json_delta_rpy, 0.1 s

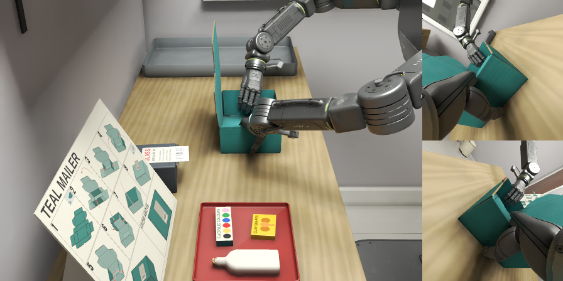R 541 -115 22, 25 8 -96, -1 100 8, 22, tips 12 22 104, 18 57 106, 3 57 106, -10 57 102, -23 58 92. L 538 123 22, 24 -20 -95, -2 98 -21, 27, tips 13 -19 104, 18 -59 105, 4 -59 105, -11 -60 102, -23 -62 91. Camera 570 1424 719, 5 -88 -46, -100 -5 -3

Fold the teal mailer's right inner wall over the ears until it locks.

{"right": {"position": {"x": -0.3, "y": -0.9, "z": 1.7}, "rotation": {"roll": 3.2, "pitch": 0.0, "yaw": -0.1}, "grip": 0.27}}
